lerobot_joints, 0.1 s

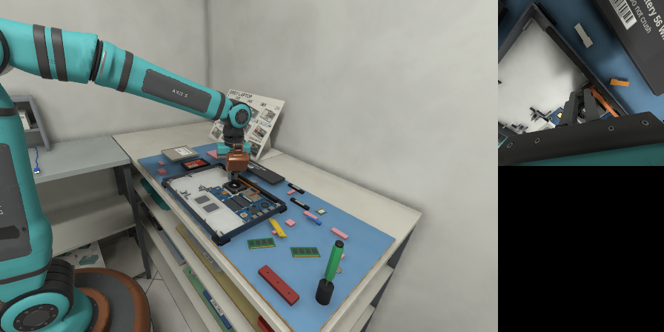R joints -5 1 111 0 68 112, 642 50 46, -1 0 -100, 95 -30 -1, 13. Camera 328 -593 431, 46 78 -43, 87 -49 5
{"j1.pos": -4.9, "j2.pos": 1.1, "j3.pos": 110.8, "j4.pos": 0.1, "j5.pos": 68.4, "j6.pos": 112.3, "grip.pos": 12}

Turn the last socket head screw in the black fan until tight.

{"j1.pos": -5.0, "j2.pos": 0.9, "j3.pos": 111.0, "j4.pos": -0.2, "j5.pos": 67.9, "j6.pos": 81.6, "grip.pos": 12}
